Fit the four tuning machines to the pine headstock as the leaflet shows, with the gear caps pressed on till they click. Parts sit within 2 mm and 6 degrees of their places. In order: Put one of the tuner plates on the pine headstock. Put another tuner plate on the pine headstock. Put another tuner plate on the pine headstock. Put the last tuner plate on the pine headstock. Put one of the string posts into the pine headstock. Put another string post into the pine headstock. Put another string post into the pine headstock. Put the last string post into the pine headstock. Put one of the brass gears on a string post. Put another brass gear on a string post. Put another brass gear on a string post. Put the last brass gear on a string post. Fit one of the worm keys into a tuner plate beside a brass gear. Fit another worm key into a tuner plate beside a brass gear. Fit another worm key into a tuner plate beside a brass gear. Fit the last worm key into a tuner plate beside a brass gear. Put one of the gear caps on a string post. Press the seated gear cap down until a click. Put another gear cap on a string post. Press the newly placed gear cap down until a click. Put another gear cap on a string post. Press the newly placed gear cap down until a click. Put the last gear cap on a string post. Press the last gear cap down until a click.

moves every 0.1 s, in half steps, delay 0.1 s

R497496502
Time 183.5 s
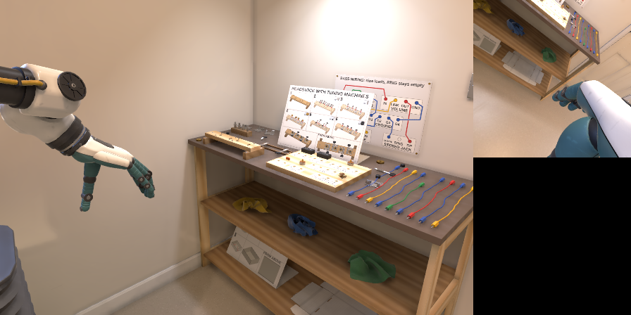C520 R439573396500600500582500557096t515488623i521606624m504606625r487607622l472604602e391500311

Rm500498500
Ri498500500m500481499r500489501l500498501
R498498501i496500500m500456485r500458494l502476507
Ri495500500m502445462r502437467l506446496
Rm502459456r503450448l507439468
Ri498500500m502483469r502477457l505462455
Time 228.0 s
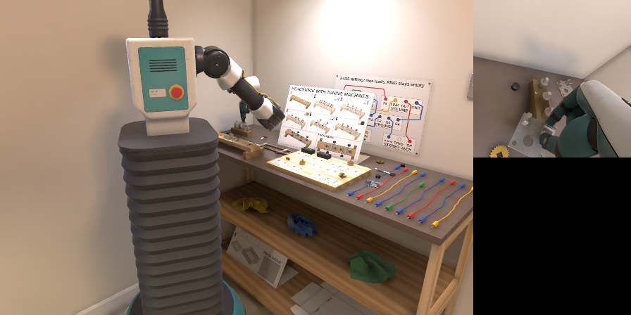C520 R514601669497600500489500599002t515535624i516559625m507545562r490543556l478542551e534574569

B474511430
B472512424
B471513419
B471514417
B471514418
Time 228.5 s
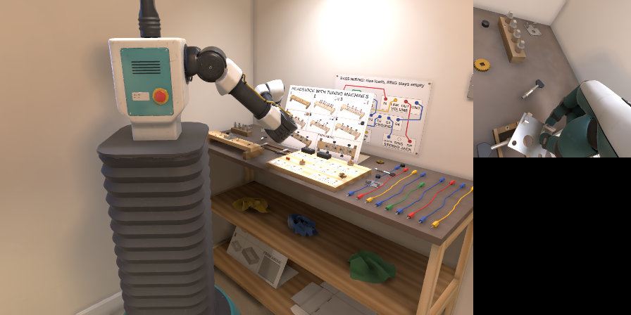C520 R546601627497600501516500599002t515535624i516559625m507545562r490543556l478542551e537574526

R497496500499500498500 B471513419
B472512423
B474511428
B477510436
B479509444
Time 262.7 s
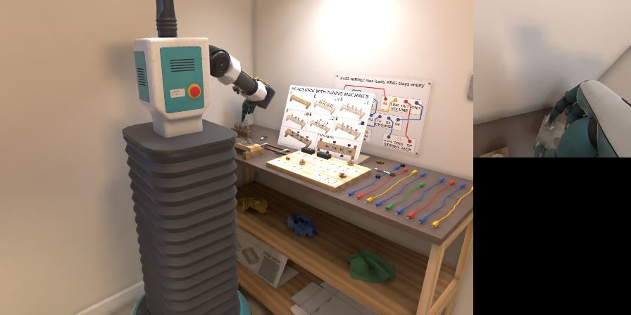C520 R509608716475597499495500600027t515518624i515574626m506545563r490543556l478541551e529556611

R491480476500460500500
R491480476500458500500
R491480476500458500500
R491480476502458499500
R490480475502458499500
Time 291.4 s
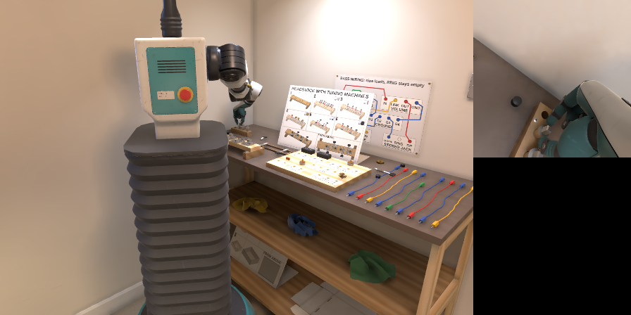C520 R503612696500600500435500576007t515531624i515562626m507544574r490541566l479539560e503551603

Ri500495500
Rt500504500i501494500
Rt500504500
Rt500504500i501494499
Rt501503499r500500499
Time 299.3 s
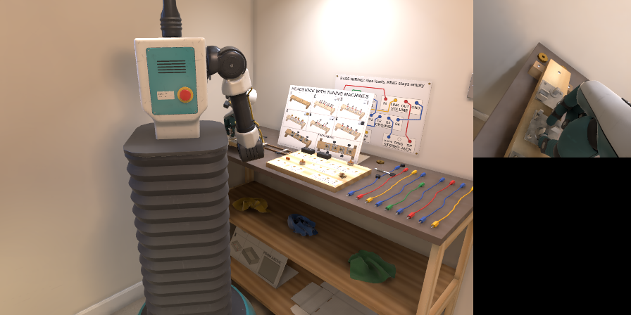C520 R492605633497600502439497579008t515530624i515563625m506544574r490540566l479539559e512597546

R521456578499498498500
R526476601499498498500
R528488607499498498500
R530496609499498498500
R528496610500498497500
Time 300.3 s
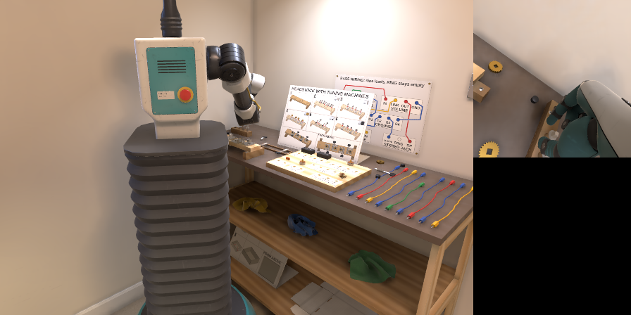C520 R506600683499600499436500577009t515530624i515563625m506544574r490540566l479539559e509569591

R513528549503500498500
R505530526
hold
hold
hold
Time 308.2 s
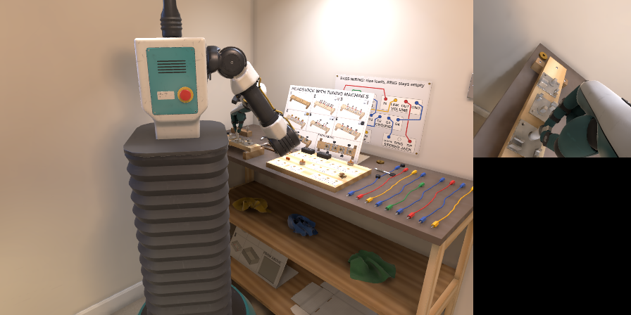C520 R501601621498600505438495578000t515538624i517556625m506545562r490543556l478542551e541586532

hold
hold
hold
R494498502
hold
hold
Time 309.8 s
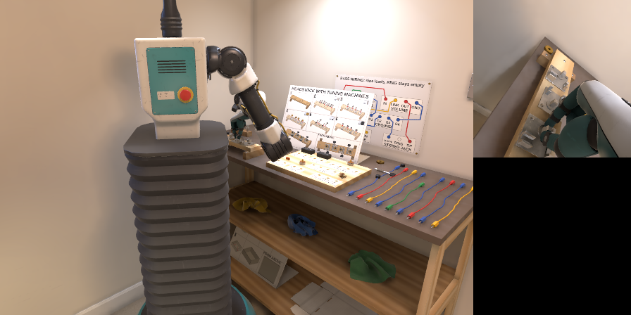C520 R500610622498600505438495578000t516538624i517556625m506545562r490543556l478542551e534591530

Rt500499500i500501500
Rt500497500i500503500
Rt500495500i500505500
hold
Rt500496500m500500502r500499502l500499501
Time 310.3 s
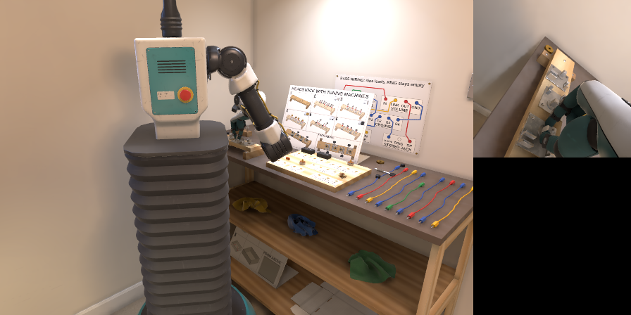C520 R500610621498600505438495578004t515534624i516560625m506545562r490543556l478542551e534591529

Ri499501500m500497504r501497503l501498505
Rm500500506r500498506l500499503
Rt500499500m500498506r500499504l501498505
Rm500500507l501499504
Rm500500505r500500502
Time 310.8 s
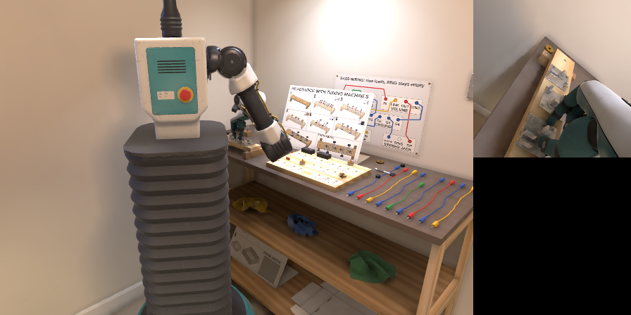C520 R500610621498600505438495578006t515531624i516562625m506543569r490540561l478540556e534591529

Rr500500502
Rm500501502r500500502l500500502
R498482501i500501500r500500502
R499454506r500500502
R503438530r500500502
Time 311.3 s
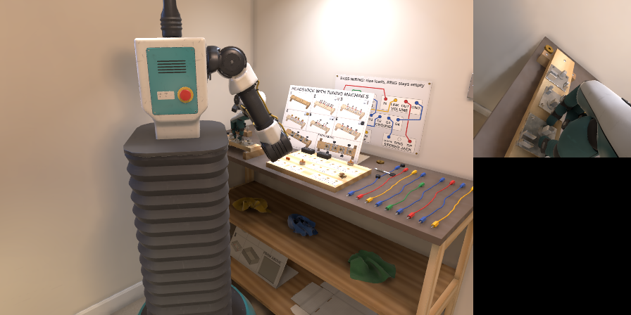C520 R500608622498600505438495578007t515531624i516563625m507544574r490540565l478539560e536589531

R512448570
R518468600497498500500
R522486615
R523494617496498498500
R523498614498498497500
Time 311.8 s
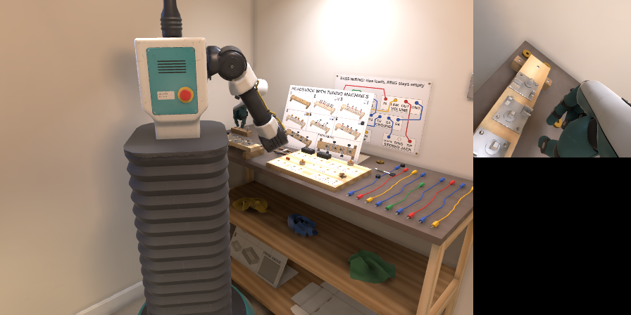C520 R505599642498600503437496577008t515531624i516563625m507544574r490540566l478539560e529588557

R523498614
R525500615500498497500
R523500614499498496500
R522504605
R518510590500500497500
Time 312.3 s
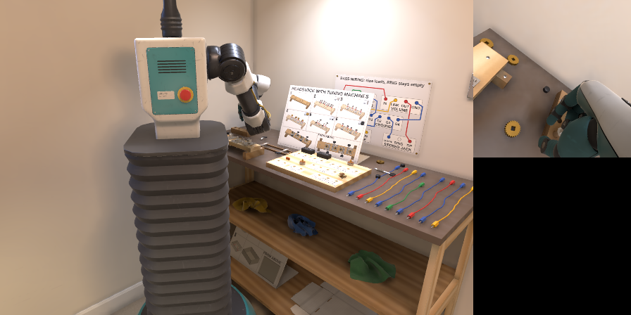C520 R511600672499600500435499576008t515531624i516563625m507544574r490540566l479539560e517575583

R514524563500500497500
R508532537
R504524515
hold
hold
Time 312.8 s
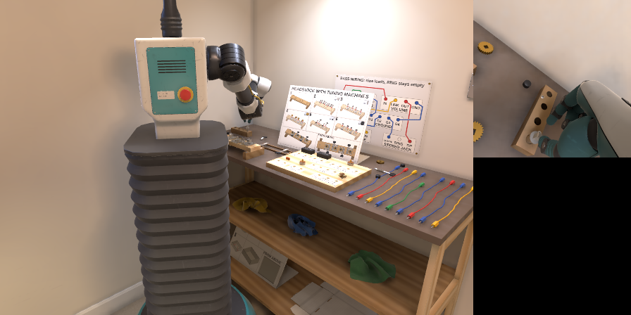C520 R514605684500600499435500576008t515531624i516563625m507544574r490540566l479539560e513568591

hold
R499496498
R499500498
R502508493
R503518490
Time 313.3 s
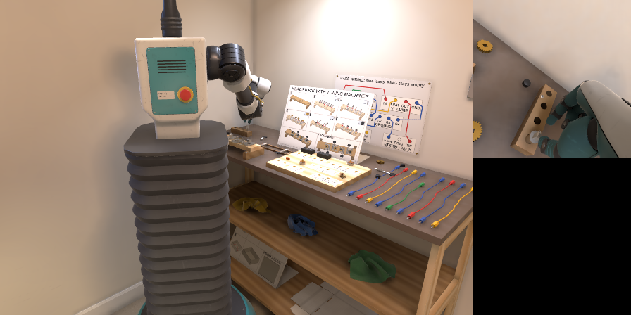C520 R514607684500600500435500576008t515531624i516563625m507544574r490540566l479539560e513568591

R504520492
R499520496
R498514497
R496508498
R499500498
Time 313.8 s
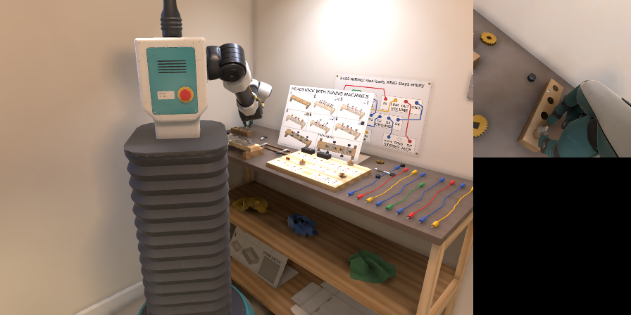C520 R515611683500600500435500576008t515531624i516563625m507544574r490540566l479539560e513570590

hold
hold
Rt500504500i500496500
hold
Rt500504500i500496500
Rt500504500i501496500
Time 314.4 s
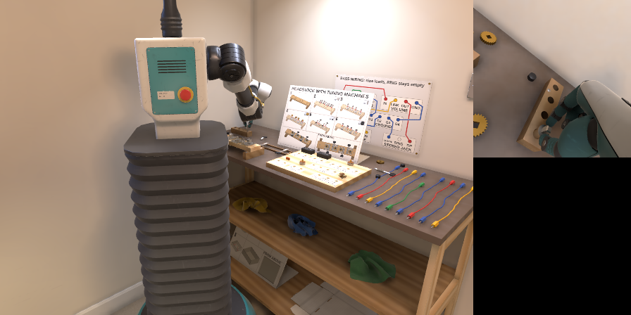C520 R515612683500600500435500576002t515535624i516560625m507544574r490540566l479539560e513569590

Ri501496500
Rt499504500i500496500
Rt499500500i500499500
Rt500505498i500495498m500500499r500500499l500500499
Rt501509497i501491497m500500497r500500497l501500497
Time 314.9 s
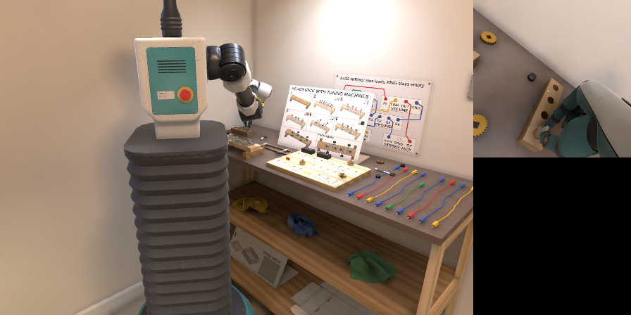C520 R515612683500600500435500576000t515536624i516557626m507544574r490540566l478539560e513569590

Rt502511496i502490496
Rm500500497r500500497
R498496497i502490496m500500497r500500497l501500497
Rt501510497m500500497
Rm500500497r500500497
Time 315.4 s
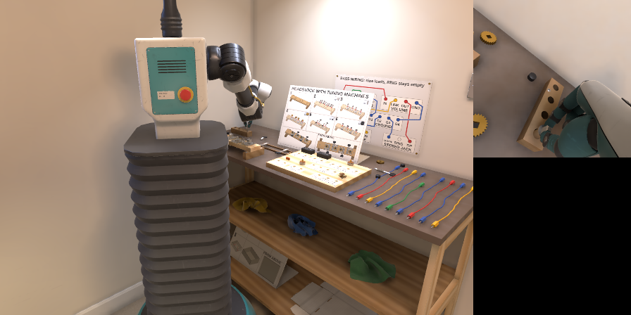C520 R515612683500600500435500576000t515538624i517556625m507544569r490540561l479539555e513570590

Rm500500497r500501497l500500498
hold
Rm500500497r500501497l500500498
hold
R499494496m500500497r500501498l500501498
hold
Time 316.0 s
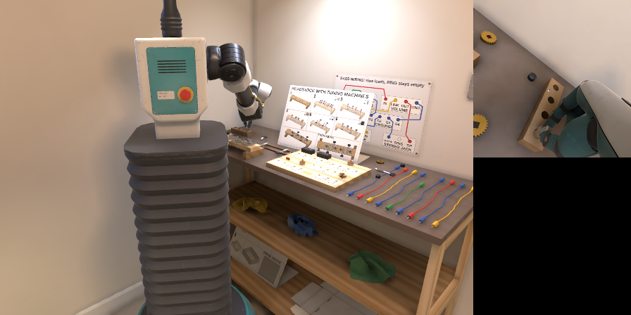C520 R515612683500600500435500576000t515538624i517556625m507544565r490541557l479540552e513570590

hold
Rm500501499r499502499l500501500
hold
hold
R499478496
R499456496
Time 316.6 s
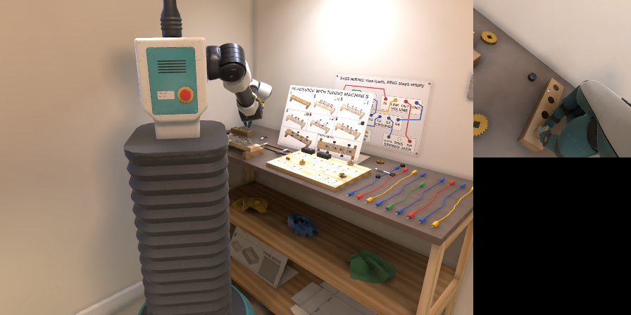C520 R515611683500600500435500576000t515538624i517556625m507545562r490543556l478541551e514570590

R492430499
R481416502
R457422506
R431446509500500500500
R425470511
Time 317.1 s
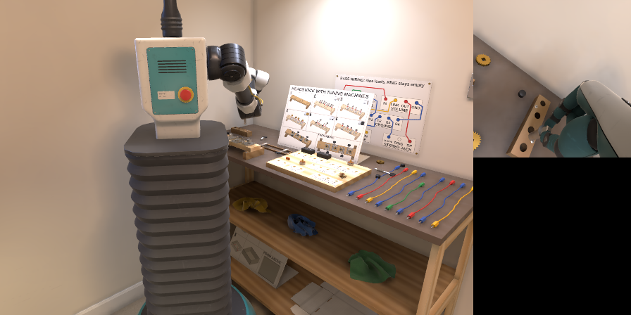C520 R507594684500600500435500576000t515538624i517556625m507545562r490543556l478541551e510567593

R438482508
R462488504
R484494500
hold
Rt502511497
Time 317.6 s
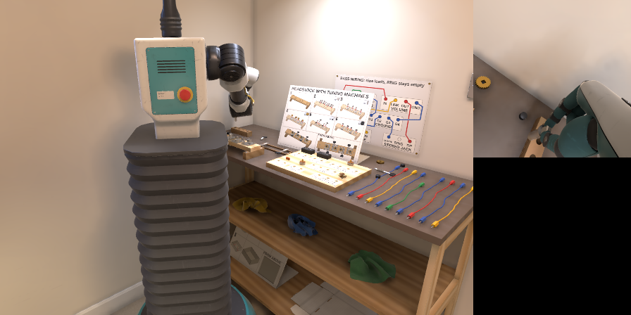C520 R499592686500600500435500576000t515538624i517556625m507545562r490543556l478541551e504566595

R498496497
hold
B497498500
B491495500
B485491500
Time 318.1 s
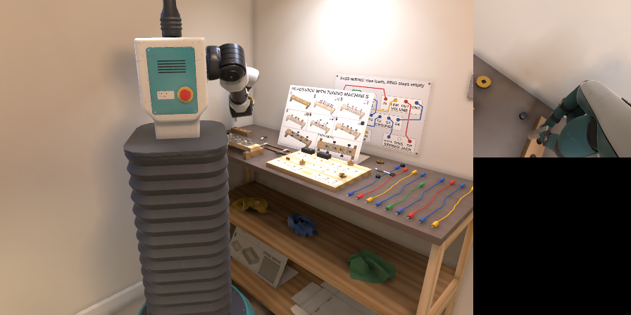C520 R499593685500600500435500576000t515538624i517556625m507545562r490543556l478541551e505567593

B479488499
B475485499
B470483500
B465480500
B460478500
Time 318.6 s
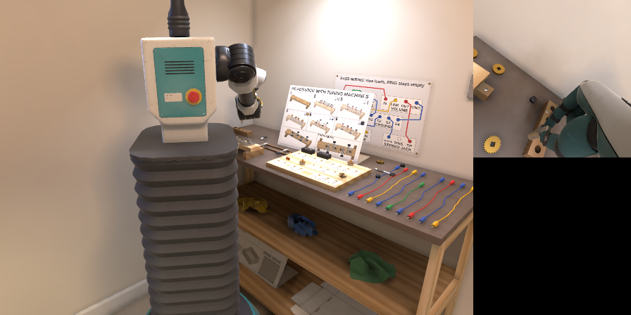C520 R509593672500600500435500576000t515538624i517556625m507545562r490543556l478541551e514567580

B457475500
B454473500
B452472499
B450471499
B449471500
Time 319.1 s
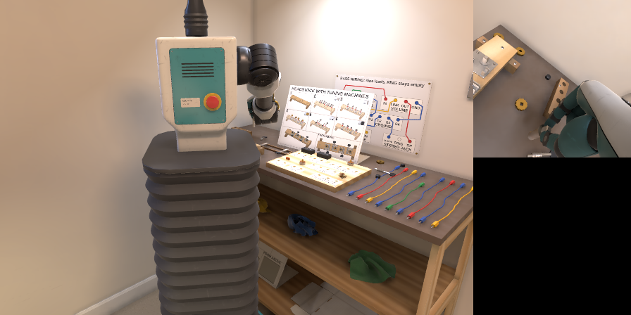C520 R525592649500600500435500576000t515538624i517556625m507545562r490543556l478541551e530567557

B448470500
B448470499
B448470499
B450471500
B453472500
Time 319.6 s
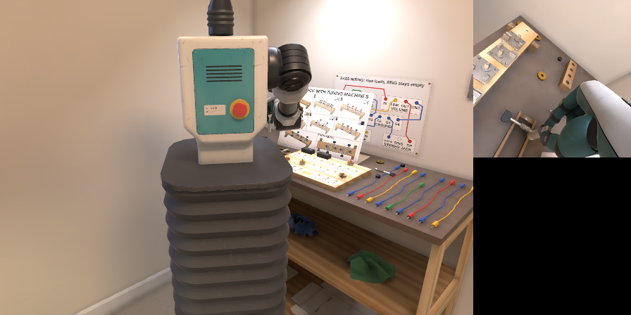C520 R543592623500600500435500576000t515538624i517556625m507545562r490543556l478541551e548567532

B456474500
B459477500
B462479500
B467481499
B472483499
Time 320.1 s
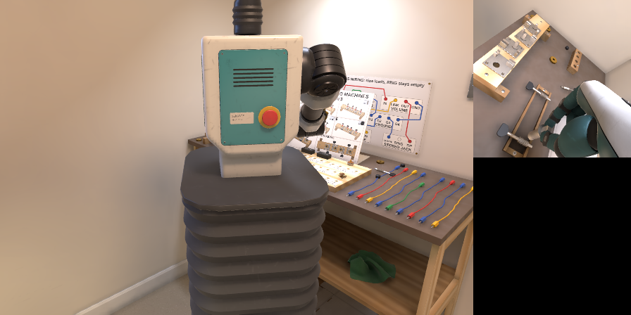C520 R557592604500600500435500576000t515538624i517556625m507545562r490543556l478541551e561566513

B476486500
B482490500
B488493500
Rt503511496i501490497 B493496500
hold
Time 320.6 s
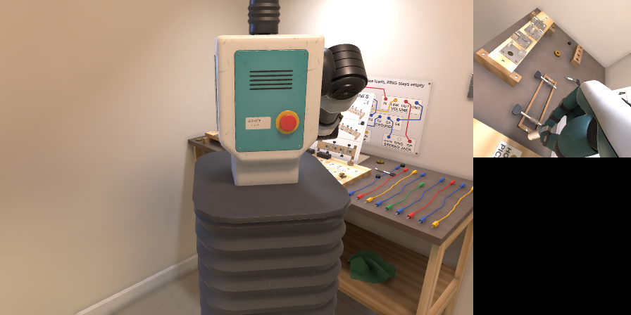C520 R563592596500600500435500576000t516538624i516556625m507545562r490543556l478541551e567566505

hold
hold
hold
Rt500509497
hold
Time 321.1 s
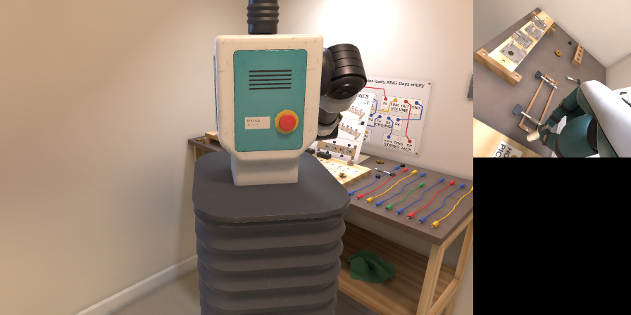C520 R563592596500600500435500576000t517539624i516557626m507545562r490543556l478541551e567567504

hold
hold
hold
R474496503
R447494506
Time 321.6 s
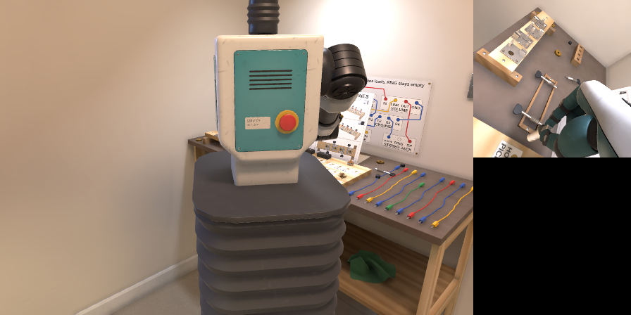C520 R562592596500600500435500576000t516539624i516557626m507545562r490543556l478541551e566566505

R417494511
R404492514
R397494518
R398494516
R397494518
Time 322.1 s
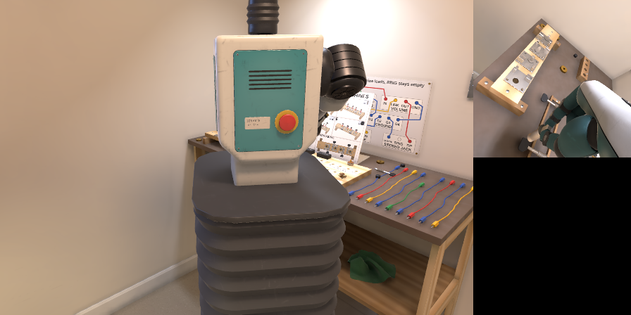C520 R538592601500600500435500576000t516539624i516557626m507545562r490543556l478541551e550563507

R398494516
R398498516
R403506515
R431520509
R462528504
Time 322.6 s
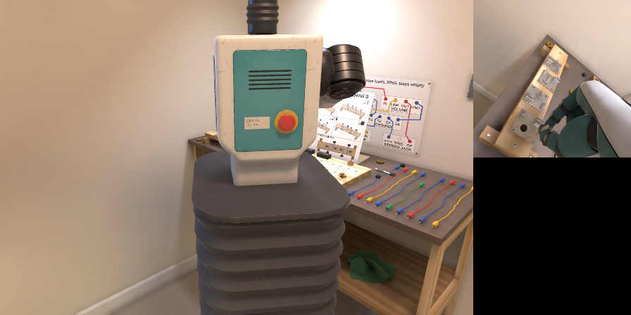C520 R515594605500600500435501576000t516539624i516557626m507545562r490543556l478541551e536554510

R487522500t499509497i502488496
R496506498501498502500
hold
hold
hold
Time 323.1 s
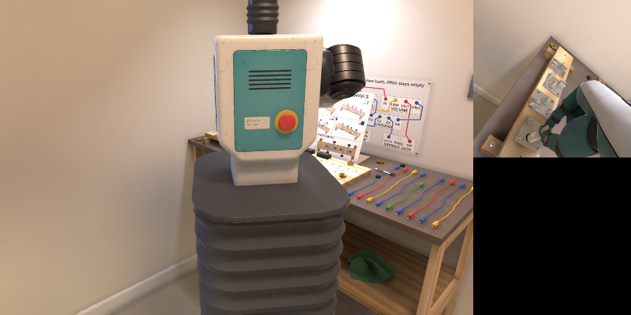C520 R513597605500600500435500576000t515538624i516556626m507545562r490543556l478541551e536554510

R499502498507506505500
R500508497512512509500
R502512496
R500508497504504502500
R499506498
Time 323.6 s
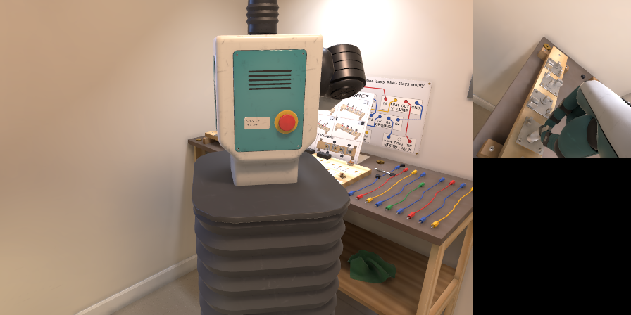C520 R514599606496600506439493579000t515538624i516556626m507545562r490543556l478541551e536560506

R498508497t502510497
hold
R498500497
hold
hold
hold
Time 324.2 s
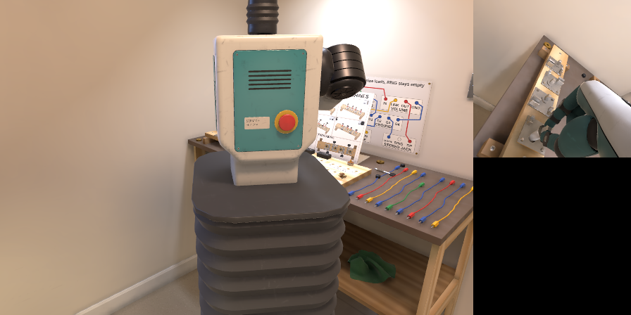C520 R513601605496600506439493579000t515538624i516556626m507545562r490543556l478541551e536560506

R499508498
R499520498
R499528498
R499528498
R498524497
R499516496
